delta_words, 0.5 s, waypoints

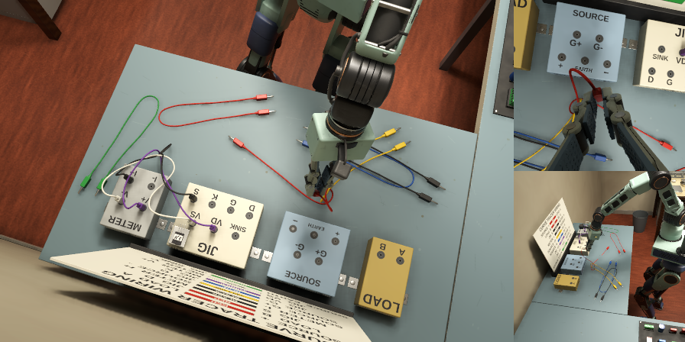R 108 799 217, -14 94 -31, -98 -18 -9, 11. Base. Camera 1772, -1 95 30, 100 1 0

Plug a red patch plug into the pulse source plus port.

R right 40 down 11 near 55 tipnear 17 cw 9 tipright 7 close 10 B500500500
